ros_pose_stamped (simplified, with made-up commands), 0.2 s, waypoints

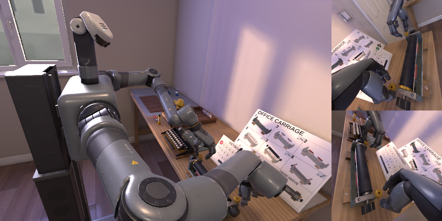R 527 -362 101, -1 -1 -100, 69 72 -1, 22, tips 17 28 124, 25 67 125, 6 65 124, -13 40 67. L 517 -102 101, 2 2 -100, -72 69 0, 31, tips 20 -19 125, 25 -66 124, 6 -66 124, -13 -40 67. Base. Camera 90 -659 630, 33 85 -41, 94 -34 5
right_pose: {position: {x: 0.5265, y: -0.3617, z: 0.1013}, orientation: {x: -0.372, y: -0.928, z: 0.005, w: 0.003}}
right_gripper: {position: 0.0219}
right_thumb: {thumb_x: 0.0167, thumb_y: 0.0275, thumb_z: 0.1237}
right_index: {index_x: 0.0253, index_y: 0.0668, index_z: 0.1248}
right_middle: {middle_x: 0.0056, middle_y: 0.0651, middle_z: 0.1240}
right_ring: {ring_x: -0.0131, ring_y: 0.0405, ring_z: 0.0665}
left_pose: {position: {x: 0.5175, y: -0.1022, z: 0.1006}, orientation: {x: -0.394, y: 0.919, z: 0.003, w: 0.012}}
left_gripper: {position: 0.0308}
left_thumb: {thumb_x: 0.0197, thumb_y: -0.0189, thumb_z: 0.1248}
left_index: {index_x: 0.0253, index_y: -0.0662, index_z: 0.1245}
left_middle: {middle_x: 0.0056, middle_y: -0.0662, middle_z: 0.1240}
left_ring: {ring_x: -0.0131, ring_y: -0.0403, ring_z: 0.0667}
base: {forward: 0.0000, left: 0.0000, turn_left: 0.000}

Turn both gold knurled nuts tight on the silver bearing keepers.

right_pose: {position: {x: 0.5198, y: -0.3446, z: 0.1001}, orientation: {x: -0.372, y: -0.928, z: 0.007, w: 0.002}}
right_gripper: {position: 0.0227}
right_thumb: {thumb_x: 0.0166, thumb_y: 0.0274, thumb_z: 0.1237}
right_index: {index_x: 0.0249, index_y: 0.0658, index_z: 0.1245}
right_middle: {middle_x: 0.0056, middle_y: 0.0669, middle_z: 0.1242}
right_ring: {ring_x: -0.0133, ring_y: 0.0406, ring_z: 0.0661}
left_pose: {position: {x: 0.5121, y: -0.0788, z: 0.0994}, orientation: {x: -0.394, y: 0.919, z: 0.001, w: 0.013}}
left_gripper: {position: 0.0219}
left_thumb: {thumb_x: 0.0147, thumb_y: -0.0289, thumb_z: 0.1228}
left_index: {index_x: 0.0252, index_y: -0.0664, index_z: 0.1244}
left_middle: {middle_x: 0.0056, middle_y: -0.0664, middle_z: 0.1249}
left_ring: {ring_x: -0.0133, ring_y: -0.0402, ring_z: 0.0661}
base: {forward: 0.0001, left: 0.0000, turn_left: 0.001}
